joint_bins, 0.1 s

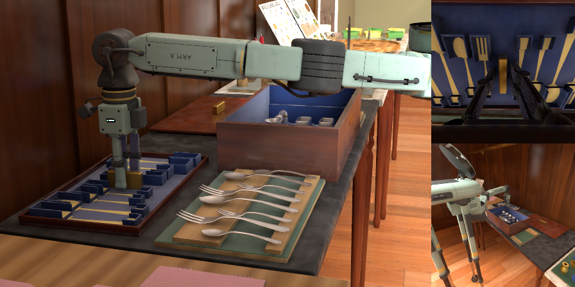R joints -59 100 92 53 81 95 3, 792 355 811, 0 0 -100, 4 -100 0, 27. Torso joints 544. Base. Camera 265 1359 1197, 31 -91 -28, -95 -31 -2

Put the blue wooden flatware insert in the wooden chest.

128 128 128 128 128 128 128 1 128 128 128 128
